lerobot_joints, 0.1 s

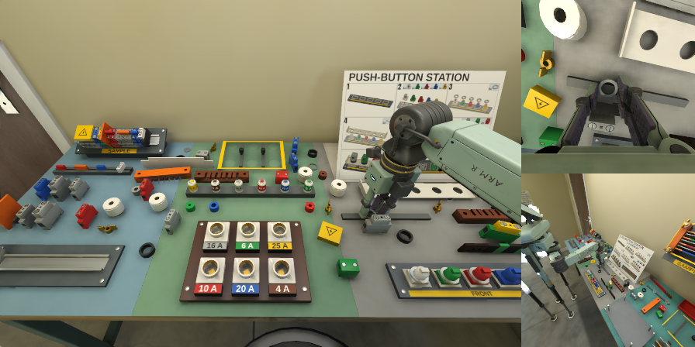R joints 70 105 -84 113 -74 90 10, 661 -90 27, 0 0 -100, 56 -83 0, 30. Torso joints 569. Base. Camera 232 31 484, 67 27 -69, 38 -93 0
{"j1.pos": 70.1, "j2.pos": 104.5, "j3.pos": -83.6, "j4.pos": 112.9, "j5.pos": -73.9, "j6.pos": 90.0, "j7.pos": 9.8, "grip.pos": 25, "t1.pos": 569.4, "forward.pos": 0.0, "left.pos": 0.0, "turn_left.pos": 0.0}

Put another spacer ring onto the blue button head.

{"j1.pos": 70.2, "j2.pos": 105.0, "j3.pos": -83.0, "j4.pos": 112.7, "j5.pos": -73.3, "j6.pos": 90.4, "j7.pos": 9.7, "grip.pos": 17, "t1.pos": 569.4, "forward.pos": 0.0, "left.pos": 0.1, "turn_left.pos": 0.0}
